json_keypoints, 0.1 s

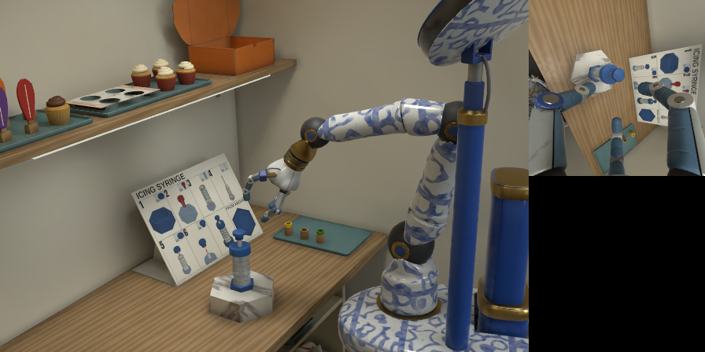R 434 8 297, 58 -3 -81, 43 -84 34, 69, tips 0 -43 147, 37 22 147, -37 21 147. Camera -40 1457 940, 29 -89 -35, -96 -29 -4
{"arm": {"points": [363.9, 12.2, 394.6, 414.6, 45.6, 281.9, 452.8, -29.2, 312.3], "thumb": [0.0, -42.9, 146.9], "index": [36.9, 21.6, 147.1], "middle": [-36.6, 21.2, 146.7]}}

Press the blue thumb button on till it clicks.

{"arm": {"points": [374.2, 11.7, 389.5, 429.3, 36.4, 280.2, 458.7, -21.2, 303.6], "thumb": [0.0, -30.9, 146.9], "index": [25.9, 15.6, 147.1], "middle": [-26.6, 15.2, 146.7]}}
